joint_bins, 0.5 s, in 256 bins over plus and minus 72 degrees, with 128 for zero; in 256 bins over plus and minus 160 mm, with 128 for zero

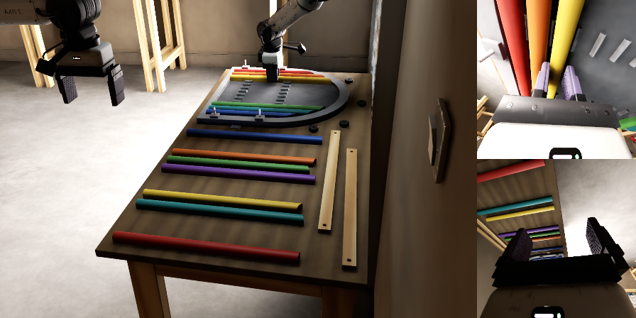R joints 65 7 -85 92 65 -92 84, 443 74 298, 0 0 -100, 0 -100 0, 94. L joints -42 41 -92 79 -48 -50 37, -380 282 35, -15 -1 -99, 99 0 -15, 25. Torso joints 619. Base. Camera 1254 589 669, -83 -23 -50, -24 97 -6

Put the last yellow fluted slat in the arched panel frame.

128 128 128 128 128 128 128 255 127 130 128 133 128 125 126 66 128 128 128 128
